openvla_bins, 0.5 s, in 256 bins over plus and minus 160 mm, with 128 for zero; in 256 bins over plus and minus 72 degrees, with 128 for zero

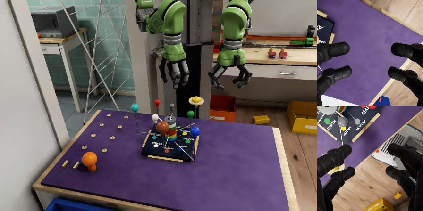R 58 -93 933, 6 85 52, -53 -42 74, 48, tips 19 -32 147, 18 32 147, -18 31 147, -18 -31 147. L 256 -68 906, 6 85 52, 98 -15 13, 50, tips 19 33 132, 18 -33 132, -18 -33 132, -18 33 132. Base. Camera 1408, -6 -85 -52

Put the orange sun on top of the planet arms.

63 182 67 127 109 116 103 128 128 128 128 128 128 128 128 128 128 128 128 128 128 128 128 128 128 102 128 128 128 128 128 128 128 128 128 128 128 128 128 128 128
